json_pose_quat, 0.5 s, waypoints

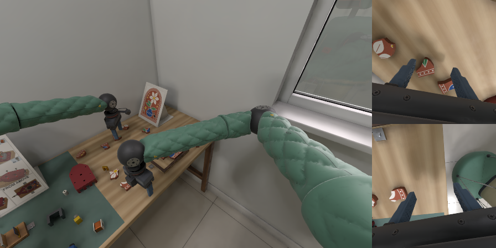R 516 103 835, 0 0 -100, -69 -72 0, 75. L 904 266 821, 0 0 -100, -99 11 0, 71. Base. Camera 151 -11 1427, 78 -14 -61, -17 -99 0
{"right": {"position": [0.516, 0.103, 0.835], "rotation": [0.001, 0.928, -0.372, 0.003], "gripper": 0.075}, "left": {"position": [0.904, 0.266, 0.821], "rotation": [0.003, 0.667, -0.745, 0.000], "gripper": 0.071}, "base": [0.000, 0.000, 0.000]}

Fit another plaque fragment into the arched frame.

{"right": {"rotation": [0.002, 0.928, -0.371, 0.002]}, "left": {"position": [0.926, 0.292, 0.819], "rotation": [0.001, 0.792, -0.611, -0.001]}}
